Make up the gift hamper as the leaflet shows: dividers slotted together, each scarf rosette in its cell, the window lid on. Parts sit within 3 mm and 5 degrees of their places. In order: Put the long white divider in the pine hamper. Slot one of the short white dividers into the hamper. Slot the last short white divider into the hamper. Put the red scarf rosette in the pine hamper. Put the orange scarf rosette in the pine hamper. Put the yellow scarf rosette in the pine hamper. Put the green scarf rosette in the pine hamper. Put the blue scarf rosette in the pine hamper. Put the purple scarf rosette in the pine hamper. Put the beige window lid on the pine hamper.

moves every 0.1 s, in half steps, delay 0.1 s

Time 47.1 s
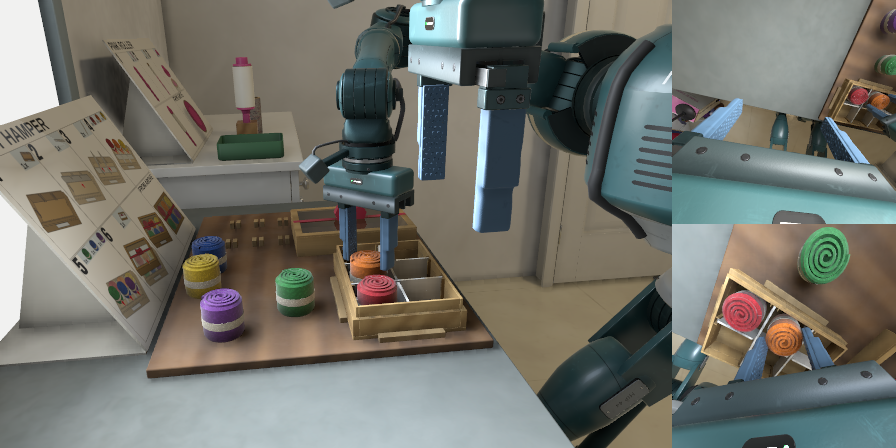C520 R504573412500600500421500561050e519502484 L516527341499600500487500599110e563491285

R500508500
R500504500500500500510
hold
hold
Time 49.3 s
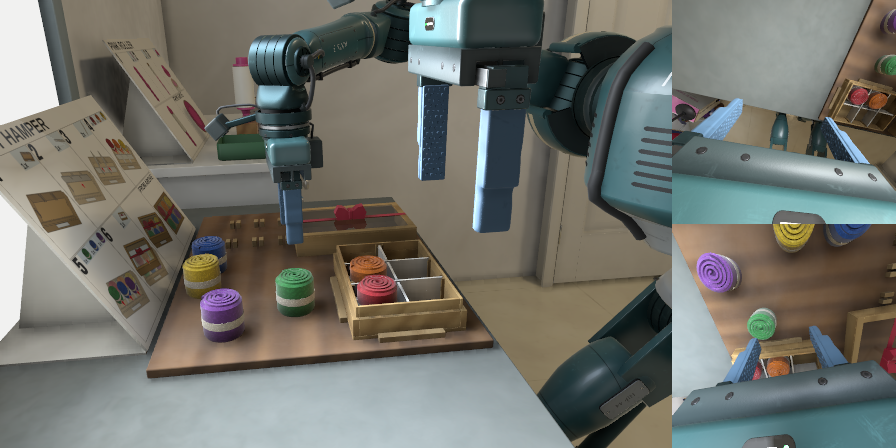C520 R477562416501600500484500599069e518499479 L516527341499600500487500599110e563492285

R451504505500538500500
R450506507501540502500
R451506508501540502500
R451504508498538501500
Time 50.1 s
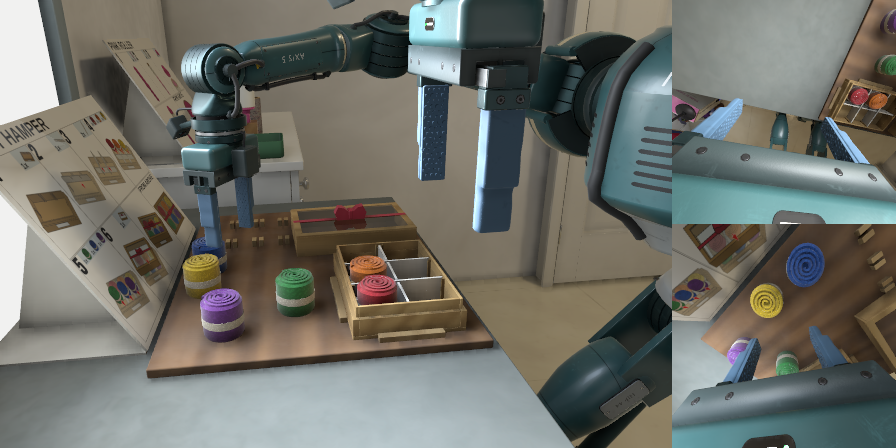C520 R456564419501600500541500591069e514504468 L516527341499600500487500599110e563492285

R456504507500532500500
R467504505501524502500
R481502503501516502500
R491502502500508500500
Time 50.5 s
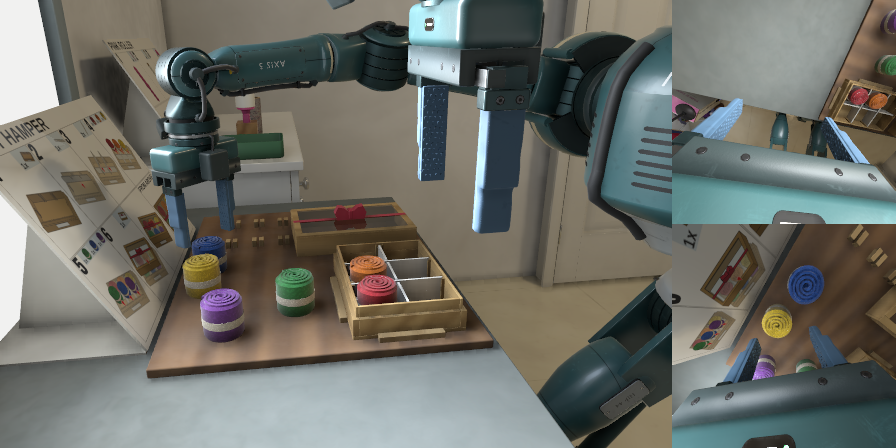C520 R447565421500600500559500580069e512508459 L516527341499600500487500599110e563492285

hold
hold
hold
hold
R493508495
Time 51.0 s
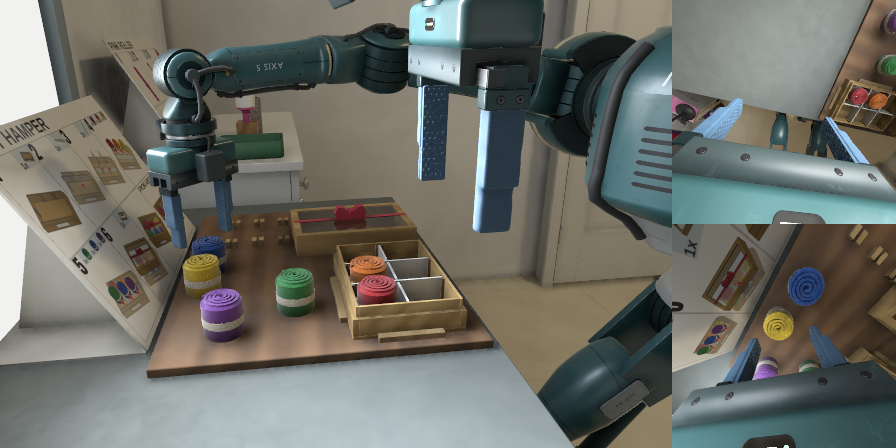C520 R447565421501600500561500579069e512509458 L516527341499600500487500599110e563492285

R488520492
R491536492
R495544497
R497538500
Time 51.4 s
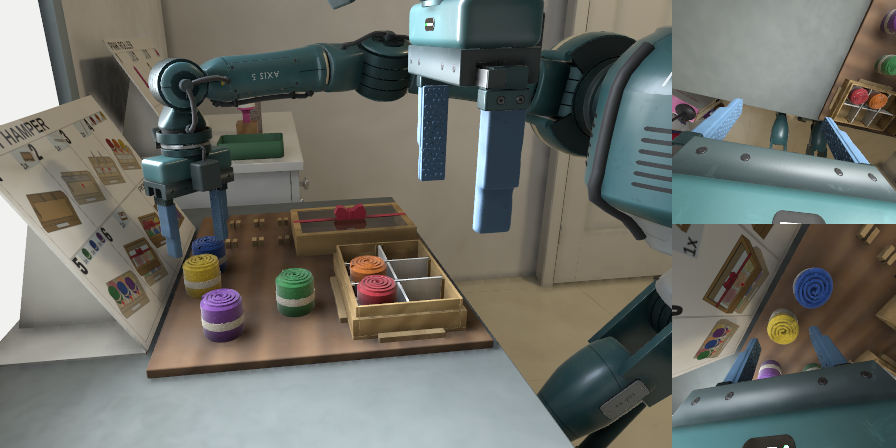C520 R445569420501600500561500579069e512512454 L516527341499600500487500599110e563492285

R498526501501502502475
R498512501
R500506500
hold
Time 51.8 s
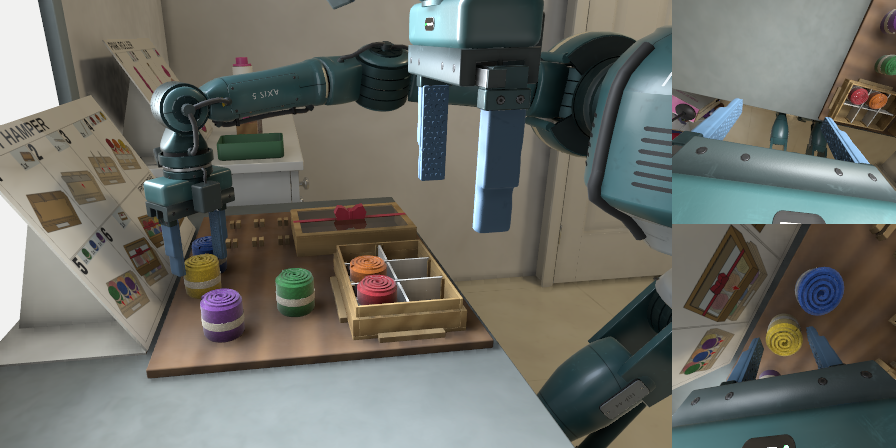C520 R445575420500600501562500579057e511515454 L516527341499600500487500599110e563492285

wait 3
R500502500500500500490
hold
hold
R500484500
R502462499
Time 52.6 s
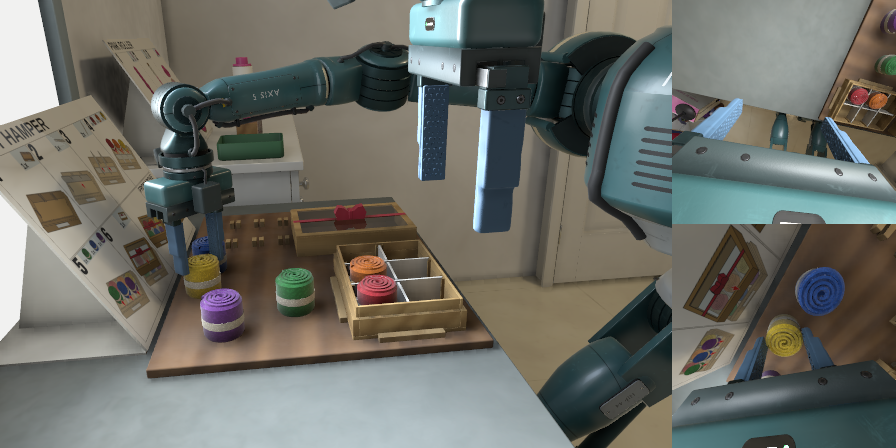C520 R445575420500600501562500579050e511515454 L516527341499600500487500599110e563492285

R503432500
R508414501
R531420505e512438538
R558438508500498500500
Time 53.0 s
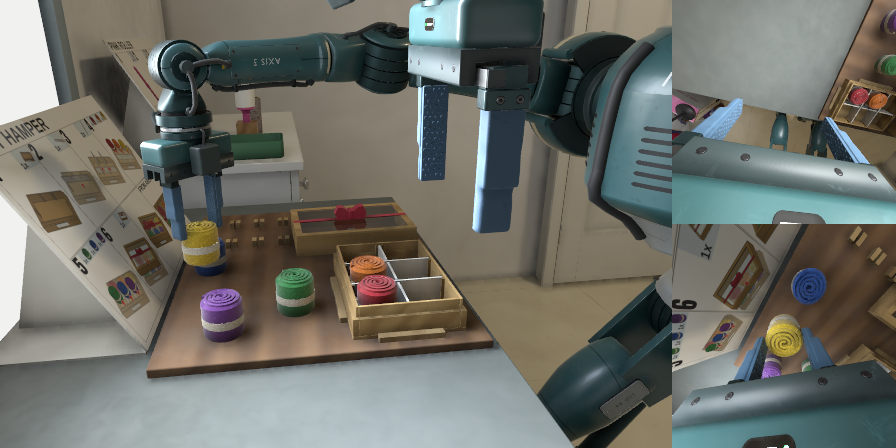C520 R446560420500600500562500579050e512509455 L516527341499600500487500599110e563492285

R580464512
R596490512
R604506516
R607510516
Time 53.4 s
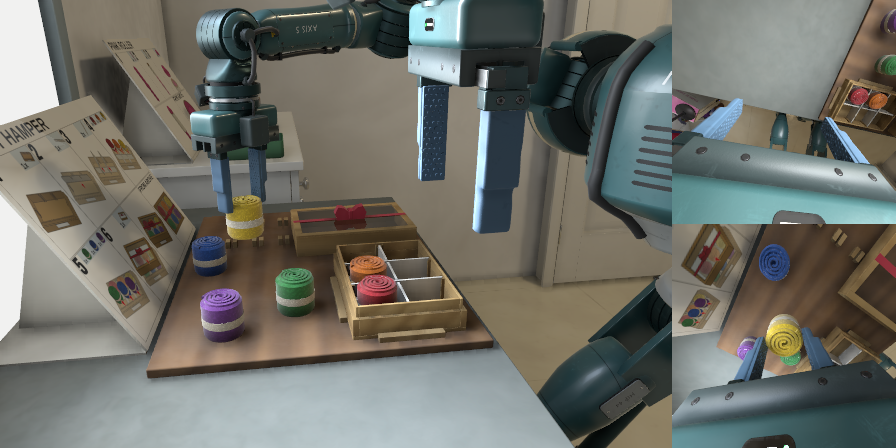C520 R464555422499600501561500579050e517497473 L516527341499600500487500599110e563491285

R605510514e535478568
R605510514
R603510514
R597510514
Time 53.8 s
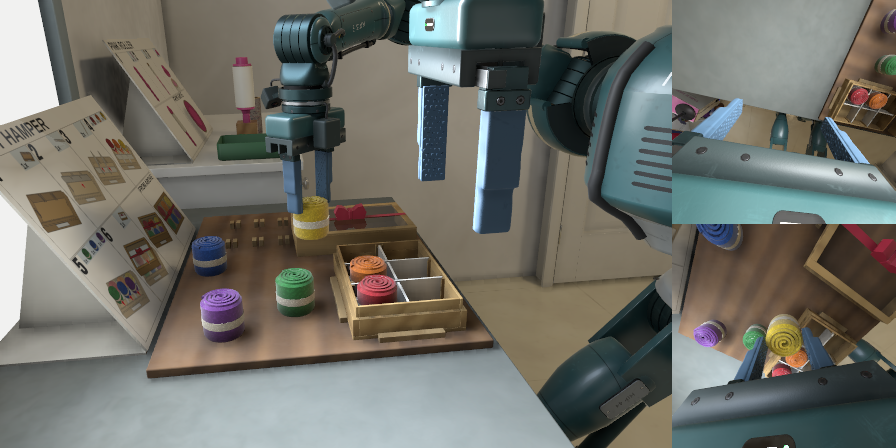C520 R487557426499600500561500579050e524492488 L516527341499600500487500599110e563492285

R574506509
R551506506
R527504503
hold
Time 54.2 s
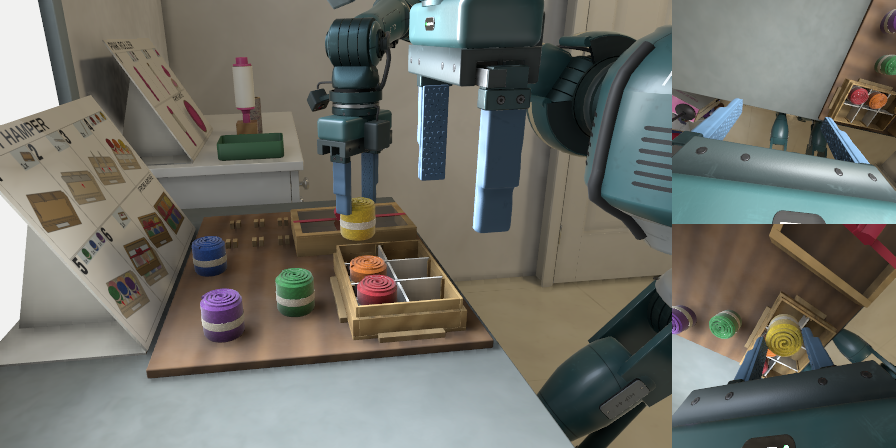C520 R501558428500600500561500579050e529492496 L516527341499600500487500599110e563491285

hold
R500500500
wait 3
R501514502e500498500
R503532503
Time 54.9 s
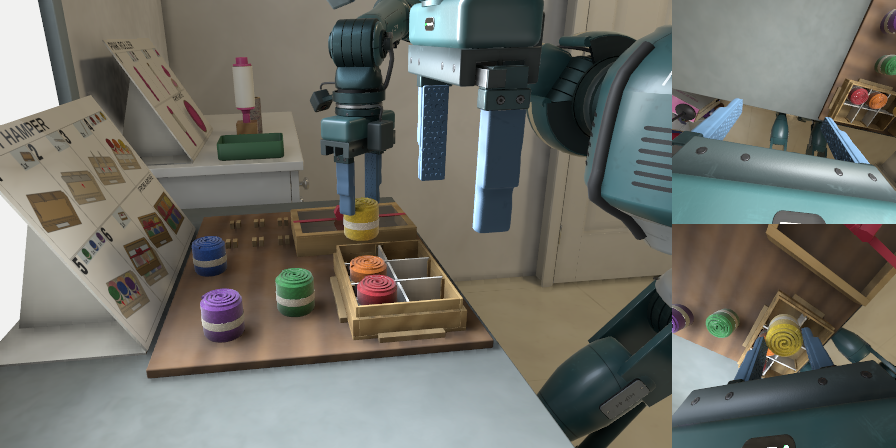C520 R501558428500600500561500579050e529492497 L516527341499600500487500599110e563491285

R503548503
R501558502
R500552500
R500540500
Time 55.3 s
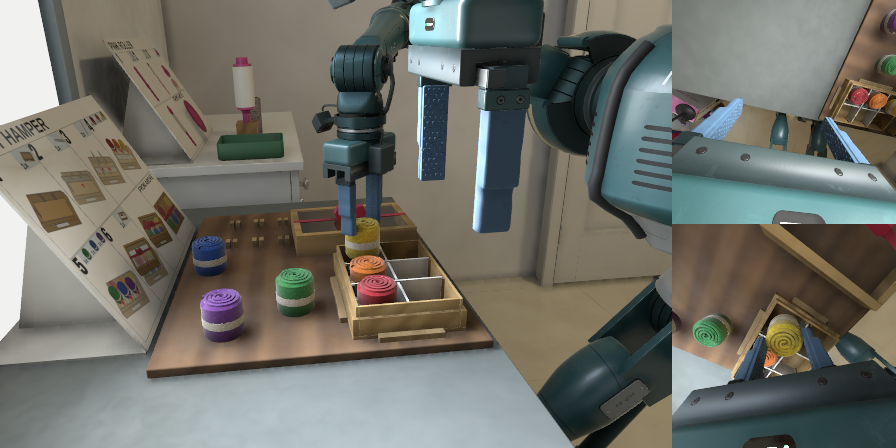C520 R502568428500600500561500579050e528495497 L516527341499600500487500599110e563491285

R500526500
R500518500
hold
R500502500500500500510
